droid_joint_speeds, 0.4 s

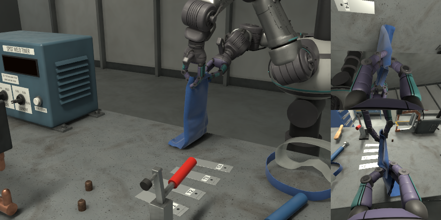R joints 99 -18 93 89 -124 -33 131, 212 291 1045, 10 91 -40, 99 -7 9, 0, tips 0 -4 98, 8 3 99, -8 3 98. L joints 156 0 -69 108 37 -73 102, 212 384 1048, 18 -16 -97, 98 9 17, 0, tips 0 3 97, 8 -3 98, -8 -3 98. Torso joints 289. Camera -191 1132 1272, 51 -79 -33, -84 -54 -2

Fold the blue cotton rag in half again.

[-0.38, -0.07, -0.14, 0.27, -0.66, -0.11, 0.30, 1.00, 0.000, 0.000, 0.000, 0.000, 0.000, 0.000, 0.000, 0.000, 0.000, -0.05, 0.09, -0.18, 0.44, 0.13, 0.31, -0.51, 1.00, 0.000, 0.000, 0.000, 0.000, 0.000, 0.000, 0.000, 0.000, 0.000, -0.001]
